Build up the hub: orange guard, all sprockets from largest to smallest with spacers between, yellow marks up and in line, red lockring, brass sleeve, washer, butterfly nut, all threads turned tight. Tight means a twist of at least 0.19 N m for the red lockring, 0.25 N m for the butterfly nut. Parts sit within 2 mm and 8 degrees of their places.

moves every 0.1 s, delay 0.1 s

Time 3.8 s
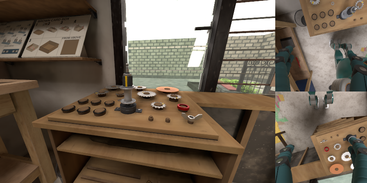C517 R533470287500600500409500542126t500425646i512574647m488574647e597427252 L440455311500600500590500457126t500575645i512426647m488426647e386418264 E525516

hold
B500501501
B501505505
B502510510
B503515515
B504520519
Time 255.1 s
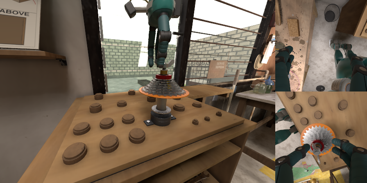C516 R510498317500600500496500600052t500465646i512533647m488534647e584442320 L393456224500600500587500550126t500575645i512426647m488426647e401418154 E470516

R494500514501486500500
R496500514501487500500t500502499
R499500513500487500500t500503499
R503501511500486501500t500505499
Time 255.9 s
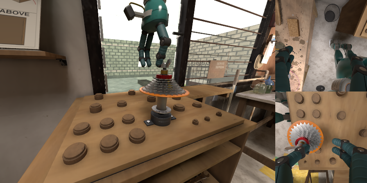C516 R509498327500600500457500590052t500465645i512534647m488534647e583444321 L393456224500600500587500550126t500575645i512426647m488426647e401418154 E470516

R512500495500486500500
R511501491499486500500t500499501
R508501487500486500500t500497501
R505501484500486500500t500496501
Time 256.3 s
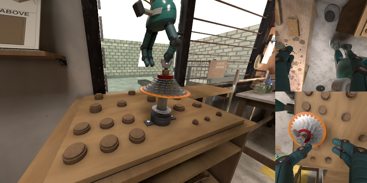C516 R513498325500600500439500579047t500470645i512534647m488534647e587445319 L393456224500600500587500550126t500575645i512426647m488426647e401418154 E470516

R502500483500487500500t500495501e502495497
R498500482500487500500t500494501
R494500482500487500500t500493501
R491501484499486500500
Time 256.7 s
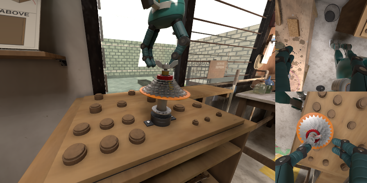C516 R514498318500600500425499566050t500467646i512534647m488534647e588444318 L393456224500600500587500550126t500575645i512426647m488426647e401418153 E470516

R488500486499486500500t500495500
R486500488500487500500
R484500491500487500500
R483500495500487500500t500501500
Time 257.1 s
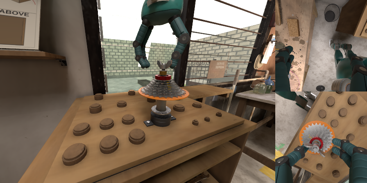C516 R509499312500600500413500549055t500462646i512534647m488534647e583443321 L393456224500600500587500550126t500575645i512426647m488426647e400418153 E470516

R485500498500488500500
R491500500500493500500t500504499
R496500500t500505499
R499500500500500501500t500506499
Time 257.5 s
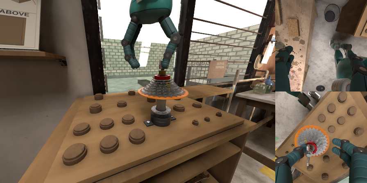C516 R504499311501600500406501534057t500460646i512534647m488534647e577444324 L393456224500600500587500550126t500575645i512426647m488426647e401418153 E470516

Rt500506499
Rt500506499
Rt500506500
Rt500506500
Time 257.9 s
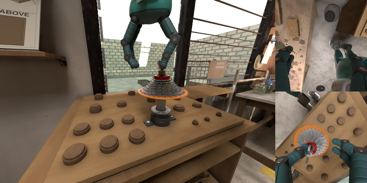C516 R503499311500600500406500533054t500463645i512534647m488534647e577444324 L393456224500600500587500550126t500575645i512426647m488426647e400418153 E470516

hold
hold
R494500503500494500500
R490500506500488500500
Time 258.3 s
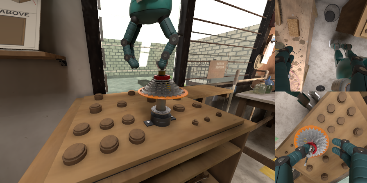C516 R503499311500600500406500534052t500465646i512534647m488534647e577444324 L393456224500600500587500550126t500575645i512426647m488426647e400418153 E470516

R490500508500486500500
R494500510500487500500
R498500510501487500500
R502500510501486500500
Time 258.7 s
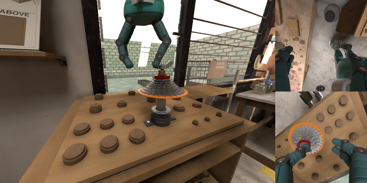C516 R500499314500600499401500516051t500466646i512534647m488534647e574445325 L393456224500600500587500550126t500575645i512426647m488426647e401418154 E470516

R506500509500486500500
R509501508500486500500t500500499
R512501505500486500500e512499495
R515501502500486499500t500497500e515498494
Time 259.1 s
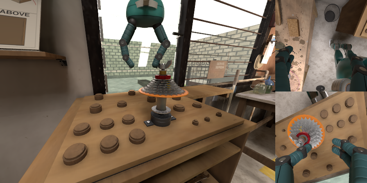C516 R502499317499600500400499496047t500469645i512534647m488534647e576446325 L393456224500600500587500550126t500575645i512426647m488426647e401418154 E470516

R516500498500486499500t500495501e516497493
R516500494500486500500t500495501e516500493
R515500491500486500500t500494501e514499493
R513501488500487500500t500494501e512499494
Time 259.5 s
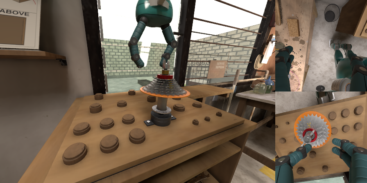C516 R508499317500600500403500475048t500469645i512534647m488534647e582445322 L393456224500600500587500550126t500575645i512426647m488426647e401418154 E470516

R510501485500487500500t500495501
R508500483500487500500
R504500481500487500500
R501500481499487500500
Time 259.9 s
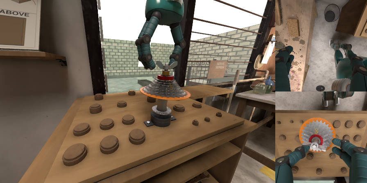C516 R512499311500600500410500456053t500464646i512534647m488534647e586445320 L393456224500600500587500550126t500575645i512426647m488426647e401418153 E470516

R497500483499486499500t500501500
R494500485500486500500
R491500488500487500500t500503500
R489500491500487500500t500504500
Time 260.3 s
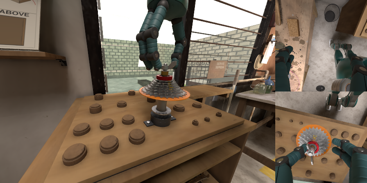C516 R512499304500600500421500439056t500461646i512534647m488534647e584445321 L393456224500600500587500550126t500575645i512426647m488426647e400418153 E470516

R488500494500487500500t500505499
R488500498500487500500t500506499
R489500503500487500500t500506499
R491500507500486501500t500506499
